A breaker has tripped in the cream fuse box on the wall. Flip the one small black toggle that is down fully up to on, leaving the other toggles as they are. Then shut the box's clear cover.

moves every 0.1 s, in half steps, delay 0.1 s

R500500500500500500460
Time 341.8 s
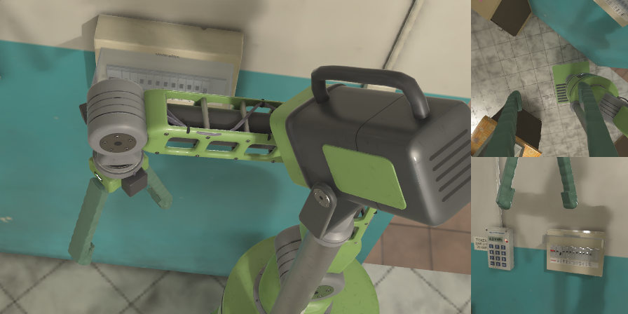C560 R480793375500600500575500566140e571742388

R499508513506502501460
R496518531511504502460
R495530551519506504500
R489540569528510506460
R489544576533512507460
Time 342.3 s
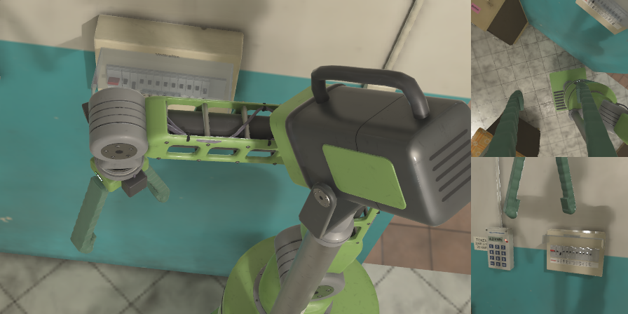C560 R479799386498599514578493562123e573742388

R490544577534512509460
R495544577536512508460
R496546576536512508460
R494544575534512509460
R495542577533512507460
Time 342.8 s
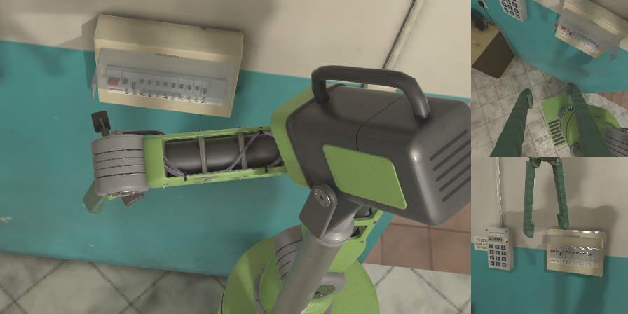C560 R477812407494590544586481548078e576742389

R494542575535512506460
R490544570536512508460
R490546566536510508460
R491546568536510508460
R493544566534510509460
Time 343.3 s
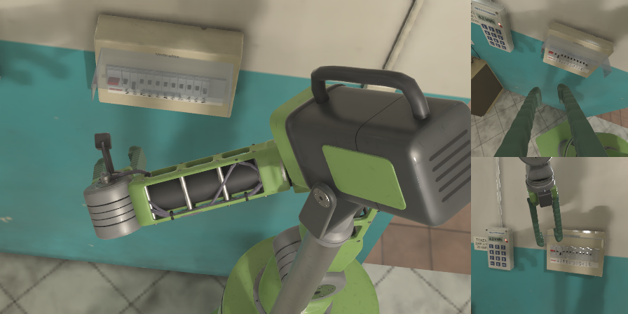C560 R475823425496573568591474533038e572742388

R493544564533510507467
R497544562535510506500
R497542559535510506500
R498542556534510509500
R499542558534510509500
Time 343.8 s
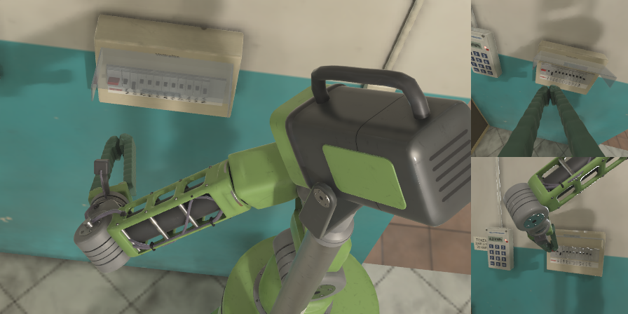C560 R473836444500545590595473513000e551743384

R498540556533508507500
R494538554533508507500
R496532543528506506500
R495522529519502504500
R499512517511500502500
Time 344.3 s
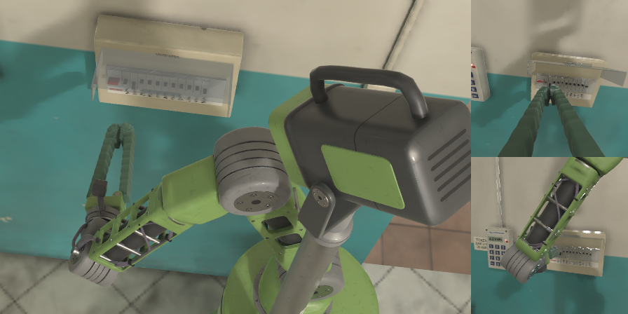C560 R472844456505520598597476500000e529750382

hold
hold
hold
R501502502
R501516516
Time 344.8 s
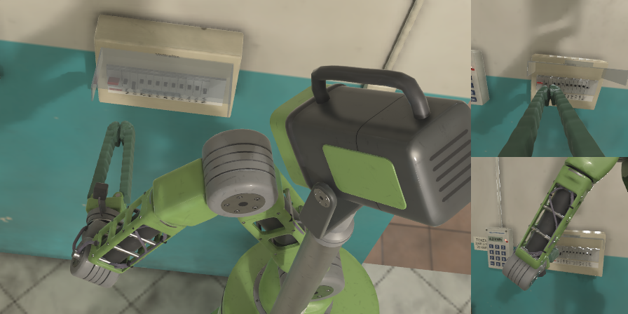C560 R472845457504517598597477500000e524752382

R499532532500502500500
R496552550
R495564563
R499568569500500500500
R500564571
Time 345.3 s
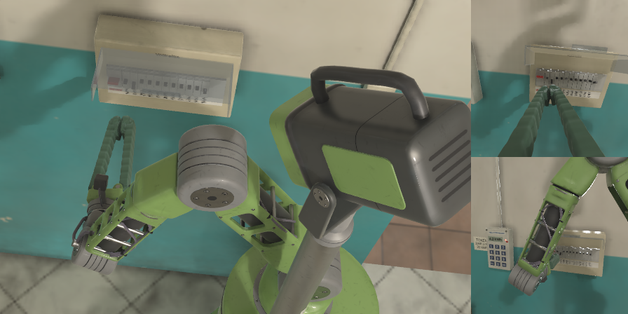C560 R472859471506517598597477498000e511759389

R501552575
R502538577498500501500
R503520567
R502506551
R503498534
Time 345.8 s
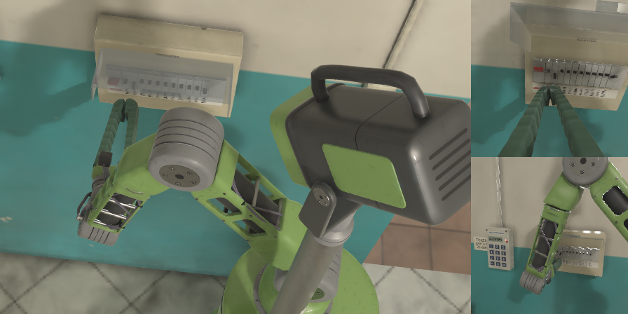C560 R472868489507517598597477497000e505765399

R502496522
R501492513
R502486506
R501484502
R500484500
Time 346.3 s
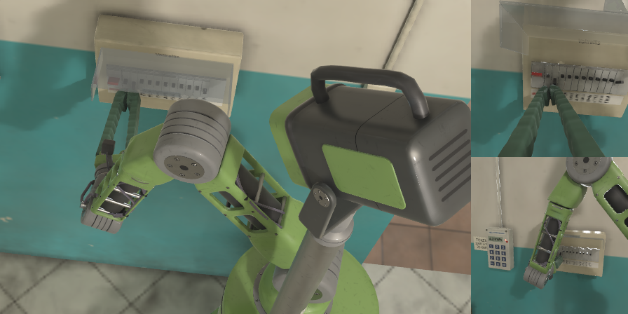C560 R473866493506518598597478498000e507764402

R499480503
R499480506
hold
hold
hold
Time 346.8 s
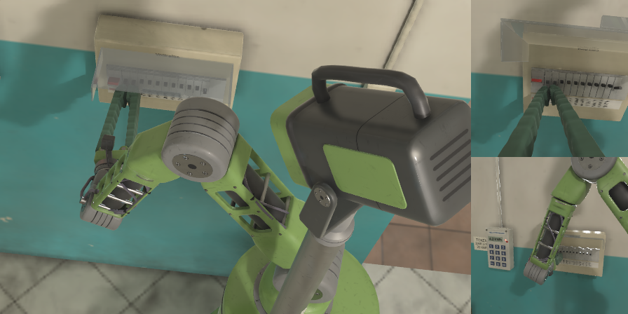C560 R472863493506517598597478498000e510762402

hold
R499496477
R498490452
R494478428
R494466416
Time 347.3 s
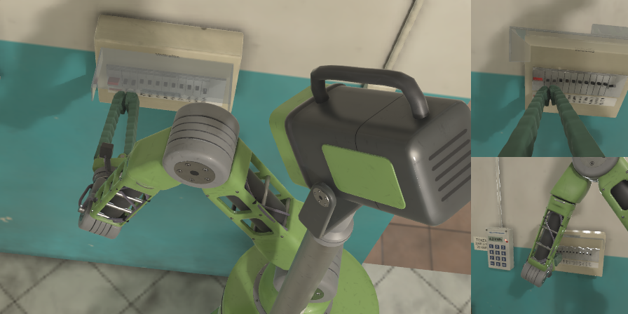C560 R472860484506517598597478498000e511760396

R493452412
R493442414
R494428428
R494416447
R498406468
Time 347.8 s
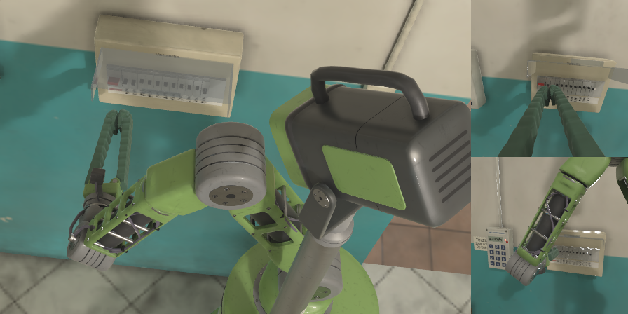C560 R470845465506518598597478499000e521753386

R500400486
R498396501
R499402517
R501428542
R502462563
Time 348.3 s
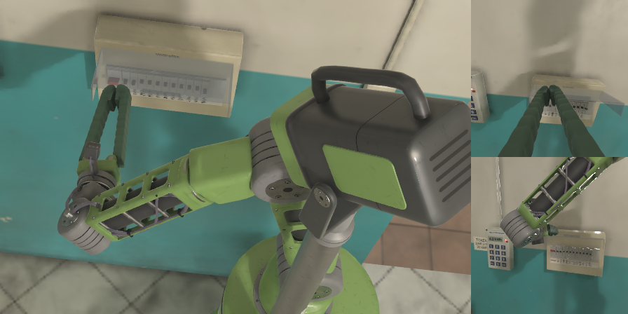C560 R470818466506519598597478498000e543745387

R503500560
R504528543
R503542519
R500548500
R498552485
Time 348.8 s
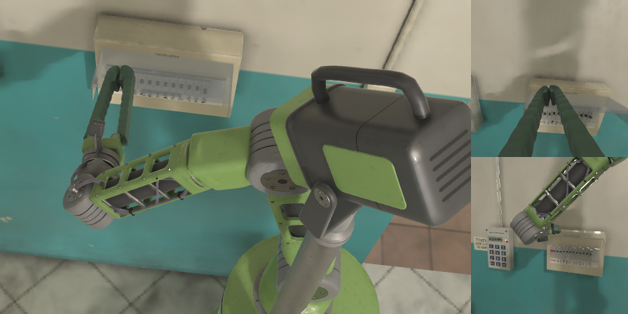C560 R471824475507517598597478497000e539746389

R497558476
R499566477
R501572483
R502574492
R500574500
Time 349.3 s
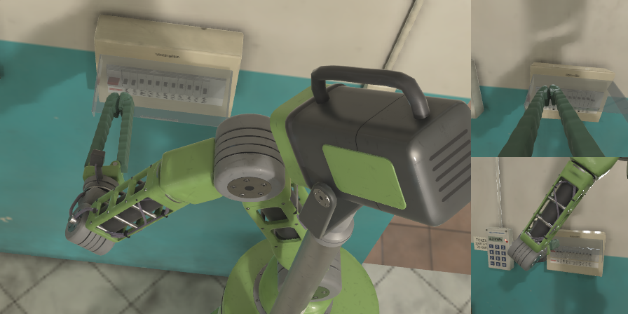C560 R471842470506517598597478498000e525752388

R500576512
R502574522
R503570531
R503564538
R503554541
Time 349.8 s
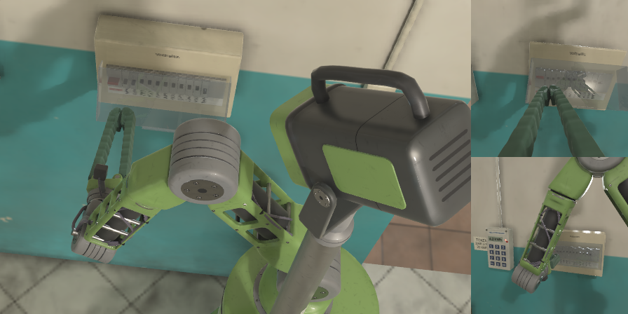C560 R471861477507517598597478497000e509761392

R501540539
R502528532
R502520525
R502516515
R502514511
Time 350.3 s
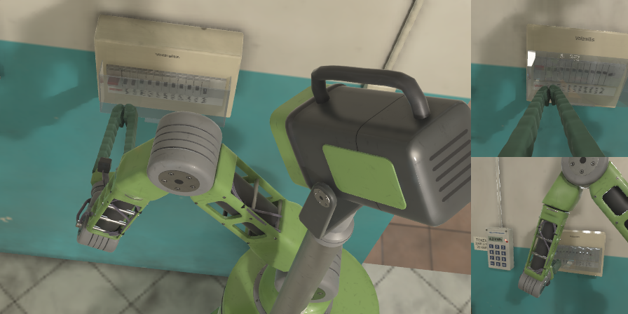C560 R472869485507517598597478497000e504766397

R502508506
R500502504
R500498504
R502498506
R502498506
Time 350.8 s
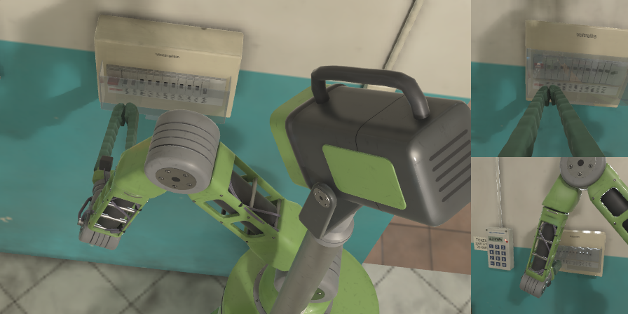C560 R472870486506517598597478498000e503766398

hold
hold
R500500493500500500540
R498498478500500500540
R495498456500500500540
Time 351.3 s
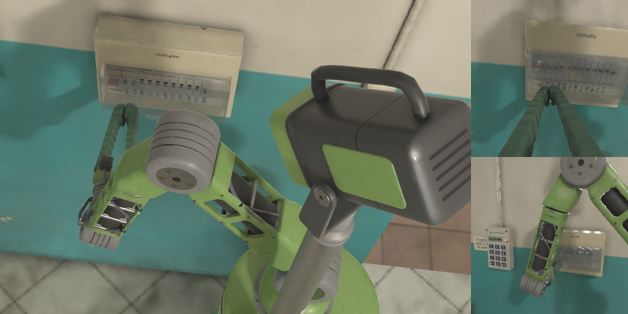C560 R472870484506517598597478498000e503766397

R494496439500500500540
R495490432500500500540
R496484431500500500540
R496482434500500500540
R497484440500502500540
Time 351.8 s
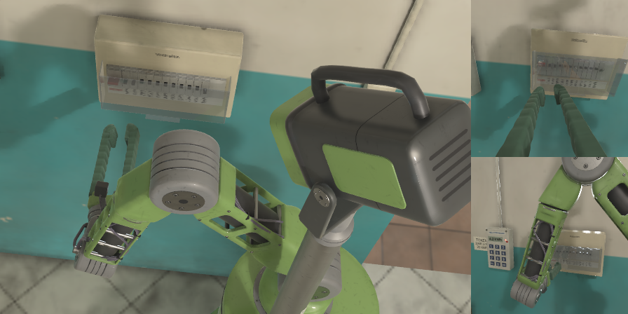C560 R471867468505517598598478499028e504764388

R498484449500502500540
R498484456500502500540
R498486468500502500540
R498490478500500500540
R499494487500500500540
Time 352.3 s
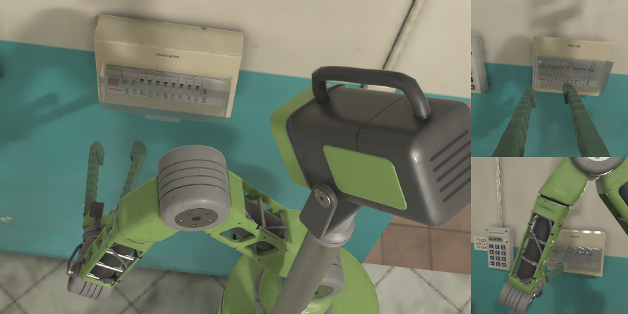C560 R470863456506518598598478498078e508762379

R501496490502500499540
R500498496502502499540
R499500498500502500540
R501500502500500500535
hold
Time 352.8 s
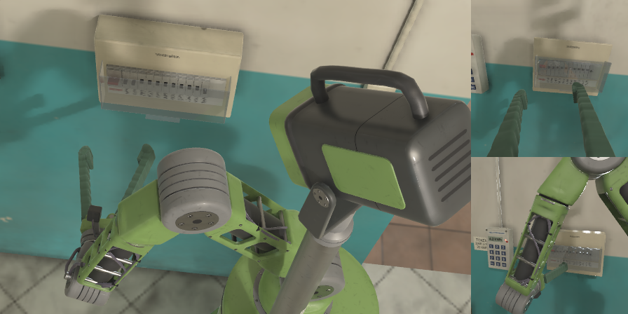C560 R470863454506517598597478498118e508762379

R500500500
hold
hold
hold
hold
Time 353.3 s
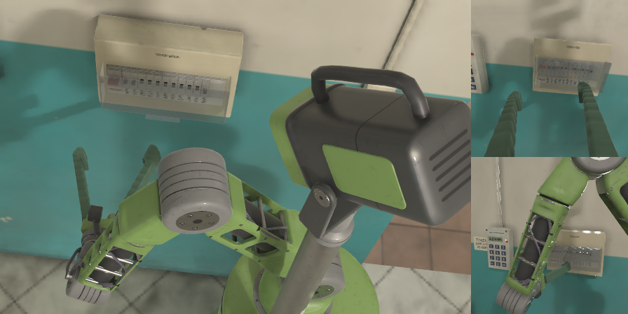C560 R470863454506517598597478498140e508762379

hold
hold
hold
hold
hold
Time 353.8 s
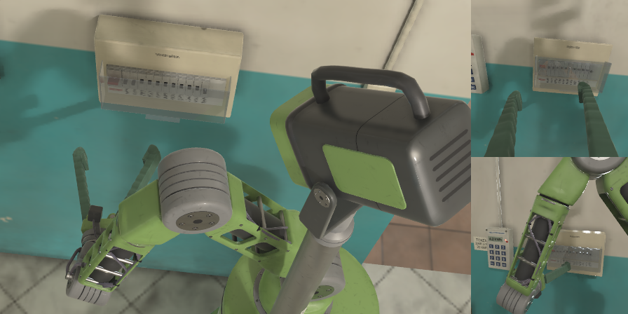C560 R470863454506517598597478498140e508762379

hold
hold
hold
hold
hold
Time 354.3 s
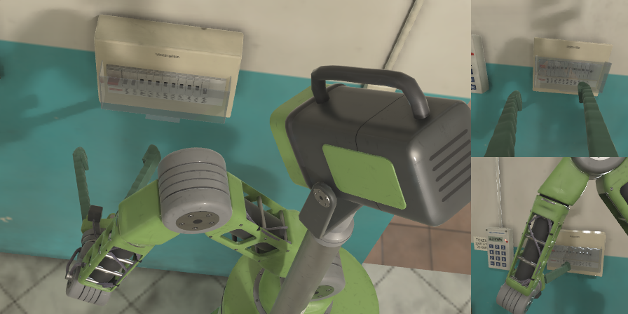C560 R470863454506517598597478498140e508762379

done
